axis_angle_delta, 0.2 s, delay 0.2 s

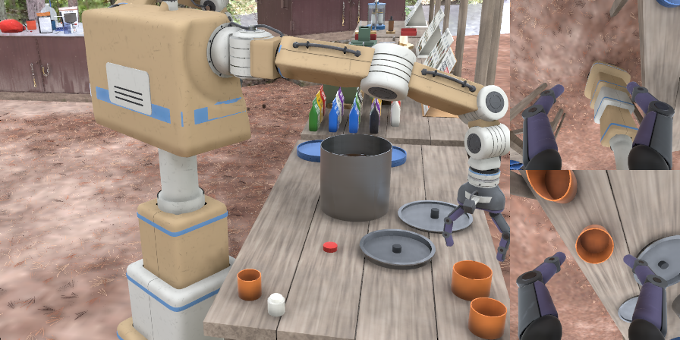R 258 -705 110, 0 1 -100, -15 99 1, 90, tips 0 -54 146, 0 53 147. L 390 279 254, 0 0 -100, 35 -94 0, 99, tips 0 58 146, 0 -57 147. Base. Camera -807 -1217 722, 62 70 -36, 74 -67 -3

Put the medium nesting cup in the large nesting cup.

right position: 0.1 0.0 -1.5; rotation: -0.99 -0.07 -0.10 0.1; gripper: 9.1; thumb: 0.0 0.0 0.0; index: 0.0 0.0 0.0
left position: 0.0 0.0 0.0; rotation: -0.99 -0.15 -0.03 0.1; gripper: 9.9; thumb: 0.0 0.0 0.0; index: 0.0 0.0 0.0
base: 0.0 0.0 0.0
